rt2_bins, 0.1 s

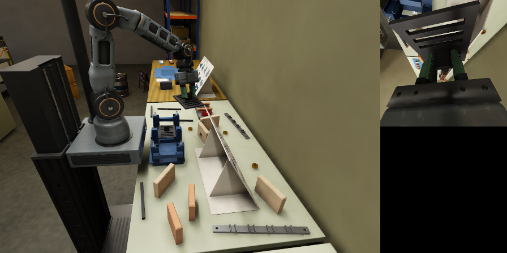R 399 87 333, 11 -29 -95, 92 38 -1, 30. Base. Camera 314 -783 682, 9 86 -51, 100 -10 2

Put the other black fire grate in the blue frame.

0 115 129 120 126 127 117 255 128 128 128
